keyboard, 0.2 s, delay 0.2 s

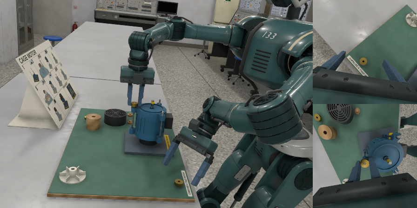R -34 367 989, 0 100 0, 99 0 14, 24. L 124 477 755, -41 84 -35, -65 0 76, 110. Base. Camera 540, 4 35 94, 99 -11 0

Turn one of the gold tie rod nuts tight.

R> q1 z10
